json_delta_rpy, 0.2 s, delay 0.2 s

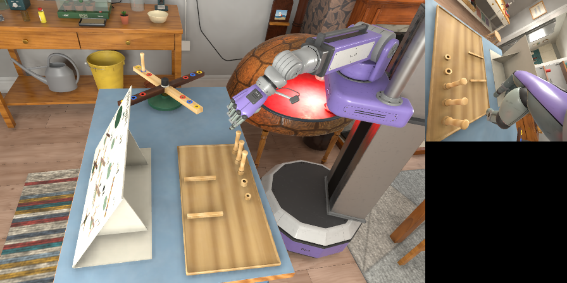R 478 461 178, 36 -17 -92, 44 90 0, 13, tips 15 25 122, 15 70 123, 6 36 87, -8 31 78, -18 32 71. Camera 427 1177 730, 13 -73 -67, -97 -24 8

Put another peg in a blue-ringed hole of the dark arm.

{"arm": {"position": {"x": -22.4, "y": 16.8, "z": -14.4}, "rotation": {"roll": 0.5, "pitch": -0.2, "yaw": 0.4}}}
